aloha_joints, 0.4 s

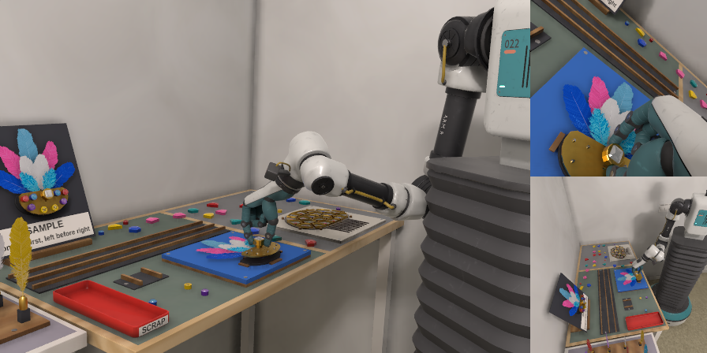R joints -3 9 113 -23 -89 56, 378 -353 57, 0 0 -100, 53 -85 0, 8, tips 9 31 124, 20 64 126, 6 45 70, -10 41 62, -22 41 55. Torso joints 388. Base. Camera 787 662 391, -37 -91 -18, -93 37 4
[-0.055, 0.149, 1.976, -0.402, -1.557, 0.979, 0.08, 0.009, 0.031, 0.124, 0.020, 0.064, 0.126, 0.006, 0.045, 0.070, -0.010, 0.041, 0.062, -0.022, 0.041, 0.055, 0.388, 0.000, 0.000, 0.000]

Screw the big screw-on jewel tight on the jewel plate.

[-0.054, 0.147, 1.976, -0.402, -1.558, 0.978, 0.10, 0.016, 0.029, 0.124, 0.014, 0.067, 0.126, 0.006, 0.045, 0.070, -0.010, 0.041, 0.062, -0.021, 0.041, 0.055, 0.388, 0.000, 0.000, 0.000]
